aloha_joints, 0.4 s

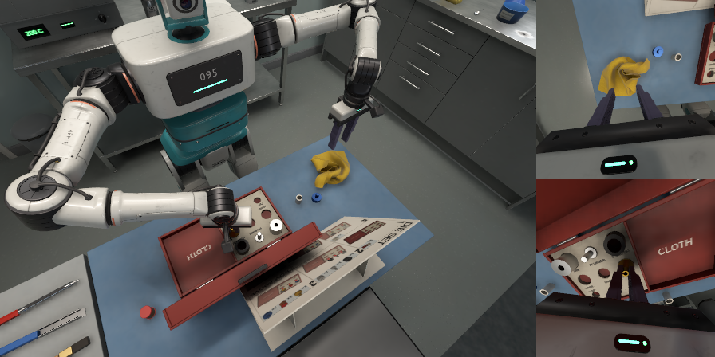R joints 94 33 -111 103 -81 69 -81, 399 -114 49, -15 9 -98, -55 -84 0, 13. L joints 120 72 -117 121 -81 87 -133, 374 325 166, 0 0 -100, 0 -100 0, 49. Torso joints 365. Base. Camera 697 -199 783, -45 32 -83, 56 83 2
[2.089, 1.250, -2.039, 2.107, -1.422, 1.513, -2.327, 0.39, 1.639, 0.584, -1.932, 1.802, -1.407, 1.213, -1.410, 0.10, 0.365, 0.000, 0.000, 0.000]

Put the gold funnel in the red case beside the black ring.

[1.988, 1.039, -2.075, 2.032, -1.445, 1.356, -2.243, 0.30, 1.653, 0.591, -1.924, 1.812, -1.397, 1.226, -1.408, 0.18, 0.366, 0.000, 0.000, 0.000]
